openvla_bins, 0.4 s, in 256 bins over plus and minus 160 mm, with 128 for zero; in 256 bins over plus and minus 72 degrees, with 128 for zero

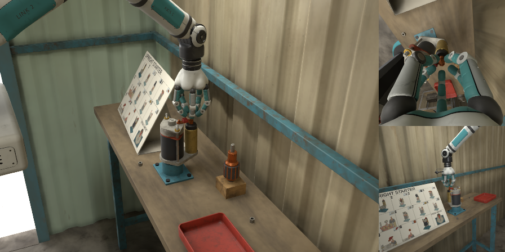R 6 -46 1284, -1 89 45, 65 35 -68, 28, tips 0 -22 147, 21 -7 147, 13 18 146, -13 17 147, -20 -7 146. Camera 757, 0 -89 -45

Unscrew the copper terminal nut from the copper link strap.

128 129 128 128 201 164 40 128 130 127 126 129 128 127 127 128 130 126 128 129 129 127
